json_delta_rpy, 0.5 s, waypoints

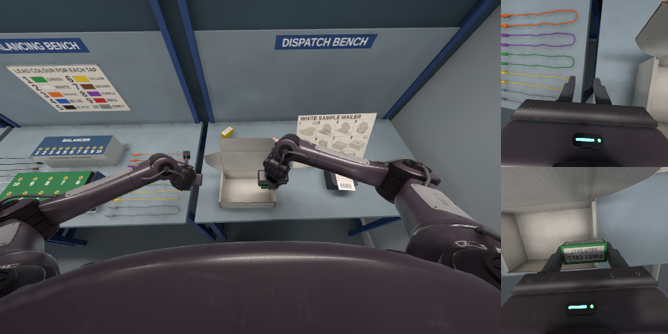R 444 -96 136, 21 0 -98, -2 -100 0, 75. L 478 255 132, 44 24 -87, 1 -97 -26, 34. Base. Camera 126 -2 790, 53 -2 -85, -3 -100 0

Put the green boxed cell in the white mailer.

{"right": {"position": {"x": -12.8, "y": 62.5, "z": -9.2}, "rotation": {"roll": 0.1, "pitch": 0.0, "yaw": 0.1}, "grip": 0.63}, "left": {"position": {"x": -0.1, "y": -0.2, "z": 0.2}, "rotation": {"roll": -0.3, "pitch": 0.0, "yaw": 0.2}}, "base": {"forward": 0.3, "left": -0.1, "turn_left": 0.0}}
